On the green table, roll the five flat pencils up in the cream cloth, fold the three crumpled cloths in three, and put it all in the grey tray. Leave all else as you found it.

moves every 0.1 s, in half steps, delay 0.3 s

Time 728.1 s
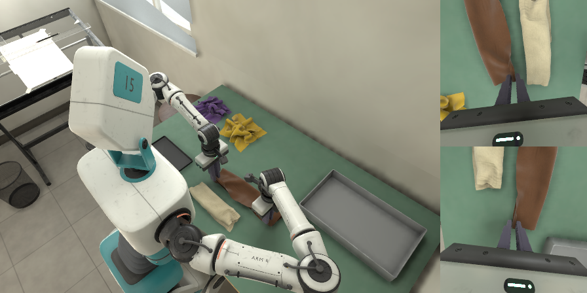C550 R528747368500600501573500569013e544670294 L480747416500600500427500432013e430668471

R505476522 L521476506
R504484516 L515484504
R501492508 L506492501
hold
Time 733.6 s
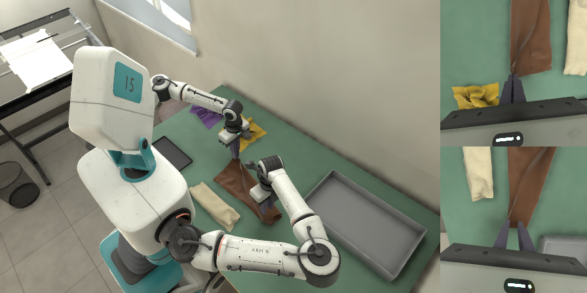C550 R527742374500600501581500558023e545666301 L501744440500600500427500432003e432670470

R496522497500512500500
R498520498500508500500
R498518500500504500500
R500518500500504500500
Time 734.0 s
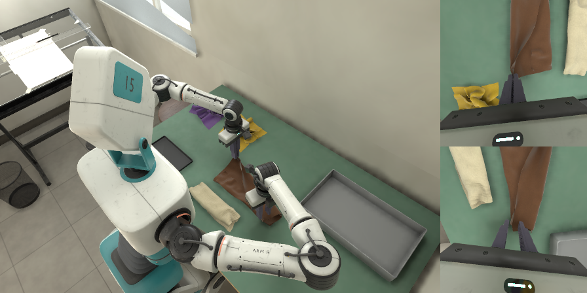C550 R525748372500600500589500545027e545668300 L501744440500600500427500432003e432670470

R500518500
R500516500500502500500
R500514500
R500512500
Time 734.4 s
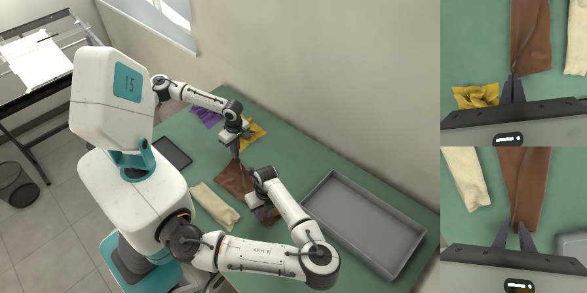C550 R524752372500600500591500541027e546670301 L501744440500600500427500432003e432670470

R500508500
hold
hold
hold
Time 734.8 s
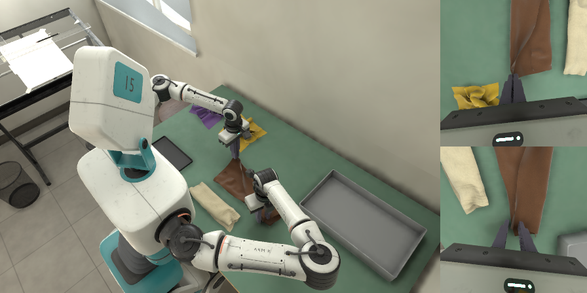C550 R524755372500600500592500540027e546671302 L501744440500600500427500432003e432670470

R500500500500502500497
hold
hold
hold
R500500500500498500497
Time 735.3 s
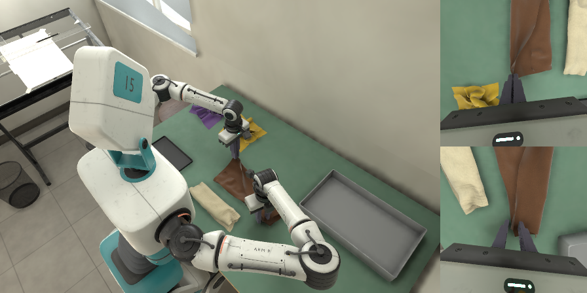C550 R524756372500600500592500539027e546671302 L501744440500600500427500432003e432670470

Re500492500
R500500500500500500497
hold
R500500500500500500497
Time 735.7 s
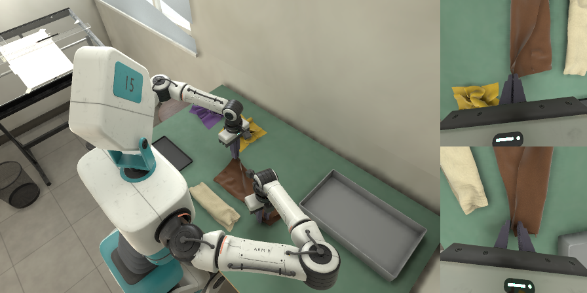C550 R524756372500600500592500540021e546671302 L501744440500600500427500432003e432670470

hold
R500500500500500500497
hold
R500500500500500500497
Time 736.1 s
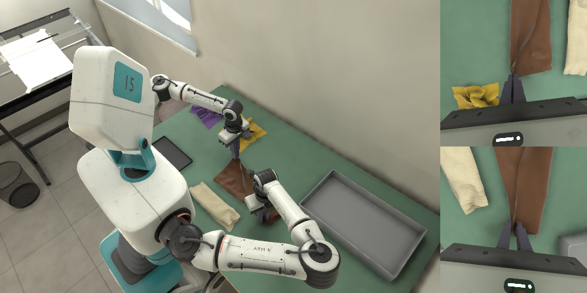C550 R524756372500600500592500540015e546670302 L501744440500600500427500432003e432670470

hold
R500500500500500500497
hold
hold
